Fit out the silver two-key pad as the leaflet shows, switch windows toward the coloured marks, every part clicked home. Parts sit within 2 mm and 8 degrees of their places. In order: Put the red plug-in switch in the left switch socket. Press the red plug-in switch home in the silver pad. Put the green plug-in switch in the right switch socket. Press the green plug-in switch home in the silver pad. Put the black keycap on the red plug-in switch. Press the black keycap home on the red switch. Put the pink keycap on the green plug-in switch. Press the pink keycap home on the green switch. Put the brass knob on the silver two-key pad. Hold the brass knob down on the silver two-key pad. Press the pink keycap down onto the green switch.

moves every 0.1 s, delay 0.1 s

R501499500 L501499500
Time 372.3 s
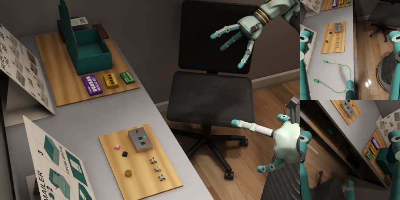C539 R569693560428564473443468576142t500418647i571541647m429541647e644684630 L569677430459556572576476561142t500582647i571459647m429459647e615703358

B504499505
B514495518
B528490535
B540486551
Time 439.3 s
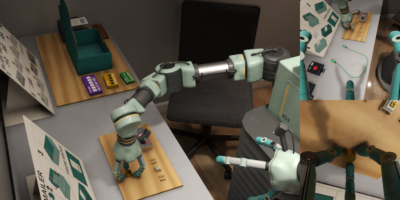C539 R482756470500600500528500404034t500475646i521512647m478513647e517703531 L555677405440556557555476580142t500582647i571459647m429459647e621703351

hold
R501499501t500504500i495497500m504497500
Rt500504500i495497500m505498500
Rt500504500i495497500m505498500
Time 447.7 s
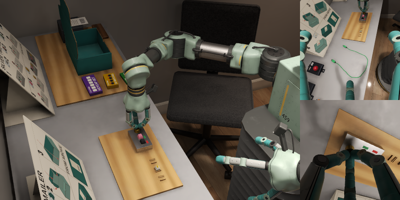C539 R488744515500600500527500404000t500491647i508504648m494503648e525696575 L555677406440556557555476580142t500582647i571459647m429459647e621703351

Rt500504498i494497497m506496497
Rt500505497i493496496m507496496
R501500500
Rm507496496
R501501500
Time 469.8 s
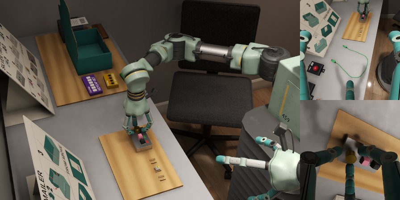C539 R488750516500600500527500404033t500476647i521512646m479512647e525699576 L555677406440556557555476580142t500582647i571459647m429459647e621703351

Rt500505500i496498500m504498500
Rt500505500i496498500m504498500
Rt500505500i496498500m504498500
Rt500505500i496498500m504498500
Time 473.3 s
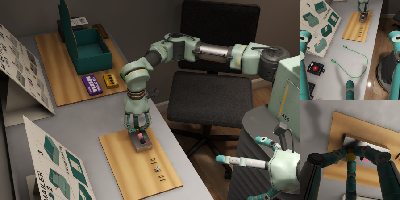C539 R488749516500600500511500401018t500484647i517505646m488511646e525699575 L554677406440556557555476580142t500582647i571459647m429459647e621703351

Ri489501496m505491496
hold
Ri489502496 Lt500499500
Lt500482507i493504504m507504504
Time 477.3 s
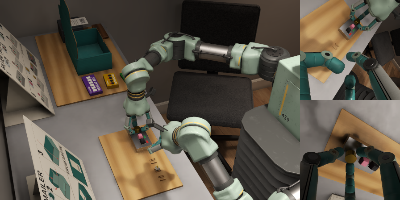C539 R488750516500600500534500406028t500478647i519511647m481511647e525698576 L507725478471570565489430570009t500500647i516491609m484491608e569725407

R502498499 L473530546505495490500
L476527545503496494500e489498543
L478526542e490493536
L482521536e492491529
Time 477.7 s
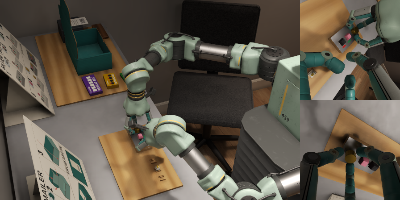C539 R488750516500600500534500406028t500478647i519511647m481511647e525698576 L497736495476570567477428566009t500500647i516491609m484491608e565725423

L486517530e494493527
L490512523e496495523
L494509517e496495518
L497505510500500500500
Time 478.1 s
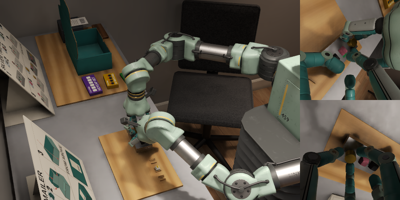C539 R488750516500600500534500406028t500478647i519511647m481511647e525698576 L492743506475570567476428566009t500500647i516491609m484491608e564723431

hold
hold
hold
hold
hold
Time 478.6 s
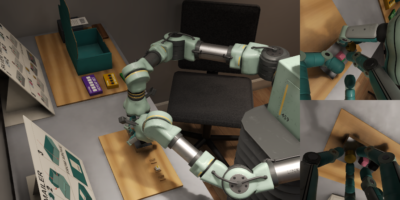C539 R488750516500600500534500406028t500478647i519511647m481511647e525698576 L491744508475570567476428566009t500500647i516491609m484491608e563722432

L502498499
L503497499
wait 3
Rt500503500i497498500m502499500 L502501499
Rt500506500i495497500m504497500 L502505498
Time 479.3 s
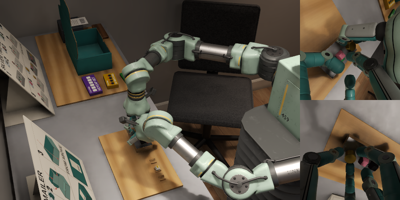C539 R488750516500600500534500406027t500479647i519511647m481511647e525698576 L492744508475570567476428566009t500500647i516491609m484491608e563723432

R502498499 L502508498
Rt500506500i495497500m504497500 L502508498
Rt500502500i499499500m505498500 L501507499
Rt500508496i491495495m509496496 L501506499
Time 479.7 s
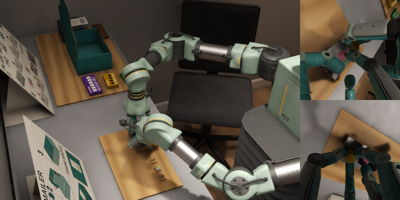C539 R488749516500600500534500406019t500483648i515509648m484509647e525698576 L492747507475570567476428566009t500500647i516491609m484491608e564724431

Rt500521487i474485482m525486483 L501505499
Rt500532478i463479467m536479467 L502504500
Rt500534475i460477461m539478462 L502505500
Ri461477462m538480464 L502505499
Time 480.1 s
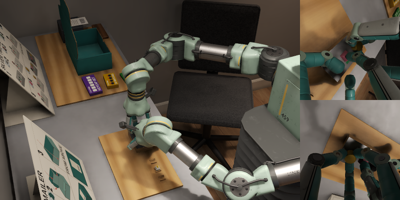C539 R488750516500600500534500406014t500486646i513508646m486506645e525698576 L491749507475570567476428566009t500500647i516491609m484491608e564725431

Rt500533476 L502506499
L502508499t500499500
hold
Lt500497499
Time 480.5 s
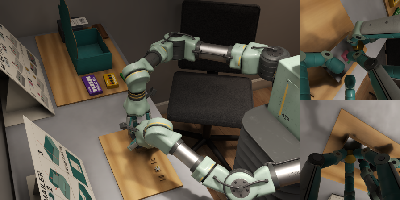C539 R488750516500600500534500406014t500486646i513508646m486506645e525699576 L492750507475569568477428565011t500503648i516491609m484491608e565726431

Lt500496499
hold
Lt500495498
Lt500495498
R501496499 Lt500494497
R501495499
R501494499 Lt500494497
R501493499 Lt500493497
R502492499
R502491499 Lt500493497
Rm539481465
R501491499
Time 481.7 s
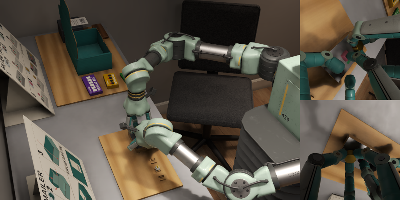C539 R488750516500600500534500406014t500486646i513508646m486507645e525698576 L492749507475569568477427565010t500501647i516491609m484491608e565726431

Lt500493496
hold
hold
R501495499t500518490i477486484m523489485 L502506500
R501498500t500499500i499500500m500499500 L502505500t500492496
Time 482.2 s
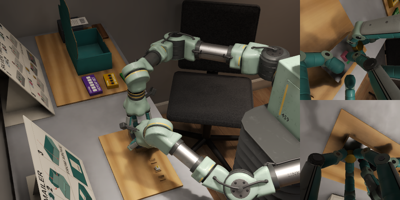C539 R488749516500600500534500406015t500486646i514508646m486507646e525698576 L492749507475569568477427565010t500501647i516491609m484491608e565726431

Rt500499500i501501500m499501500 L502502500
R502497500t500498500i502501500m498501500 L502497499
R502489500500500500500t500497499i502501499m498502499 L502486498
R503478500499500501500t500492499i506504499m494504499 L503472496
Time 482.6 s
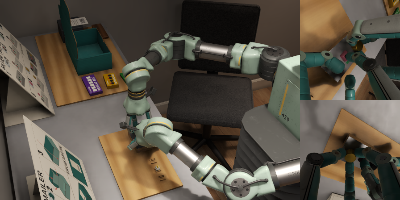C539 R488748516500600499534499406021t500482646i516509647m483509646e525698576 L492749507475570567476428565012t500496645i516491609m484491608e564725431

R505464501497500504500t500484500i513508500m486509500 L505457490
R508456502495500507500t500478501i519511500m480512501 L508450482t500503502
R512455503492500510500t500480501i518510500m483510501 L512451471t500506503
R515461503489500513500t500488500 L516456463t500506503e501485468
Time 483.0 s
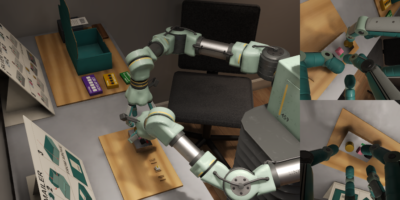C539 R490735516493600494535497406062t500460647i533519647m466519647e527692580 L493733502475570567476428566012t500496645i516491609m484491608e562717425

R516470503487500514500m495503500 L519465454
R517479504487500515500 L520473449
R517485504487500515500 L520482448
R517490503487500515500 L519489450
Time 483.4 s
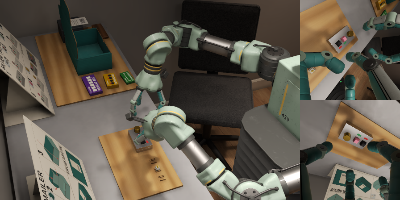C539 R495726517475594479536489407073t500455647i539522646m462522647e534694591 L500723485475570567476428566010t500499647i516491609m484491608e565715409

R516493503488500514500 L517494458
R514495503489500513500 L514496467
R512497503490500511500 L509498480
R510498502492500509500
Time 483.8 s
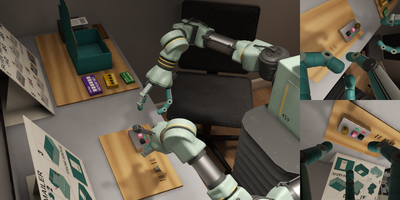C539 R499724518460585466538482409073t500455647i539522646m461522647e543697601 L504722472475570567476428565010t500499647i516491609m484491608e570715399

hold
R504498500498500503500
hold
hold
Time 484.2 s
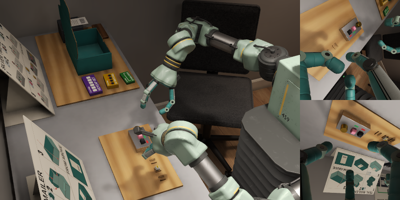C539 R500724518456582463539480410073t500455647i539522646m461522647e546697604 L505722472475570567476428566010t500499647i516491609m484491608e570716398

hold
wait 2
Lt500505502i501499504m499499504
Lt500524507i508495521m492495521
Lt500553508i529483537m471483537
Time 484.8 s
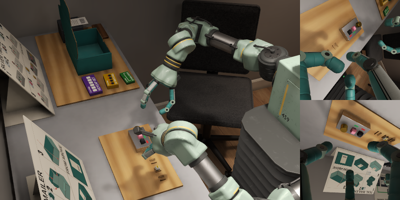C539 R500724518456582463539480410073t500455647i539522646m461522647e546697604 L505722472475570567476428566016t500507649i518489615m482490615e570716398

Lt500569499i543475533m457475533
Lt500552495i545474516m455474516
Lt500530493m471483503
Lt500514495i514492498m486492498
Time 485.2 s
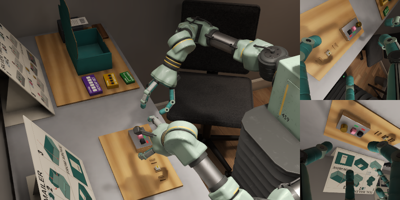C539 R500724518456582463539480410073t500455647i539522646m461522647e546697604 L505722472475570567476428566136t500575649i566462648m434461647e570716398

hold
hold
Lm499500500
hold
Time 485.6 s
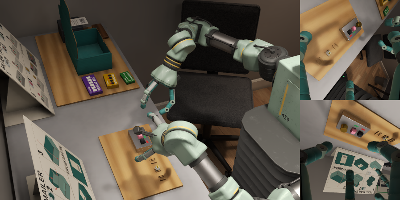C539 R500724518456582463539480410073t500455647i539522646m461522647e546697604 L505722472475570567476428566142t500582646i570459646m429459646e570716398

hold
hold
hold
hold
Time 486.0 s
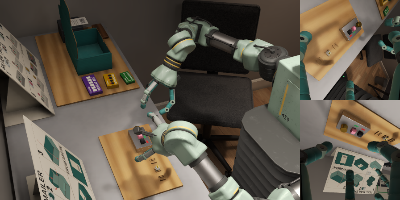C539 R500724518456582463539480410073t500455647i539522646m461522647e546697604 L505722472475570567476428566142t500582646i570459646m429459646e570716398

hold
hold
hold
hold
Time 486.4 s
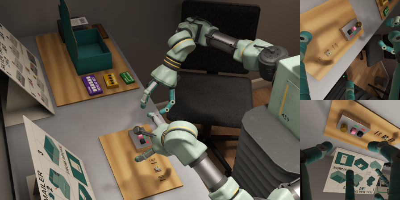C539 R500724518456582463539480410073t500455647i539522646m461522647e546697604 L505722472475570567476428566142t500582646i570459646m429459646e570716398

done
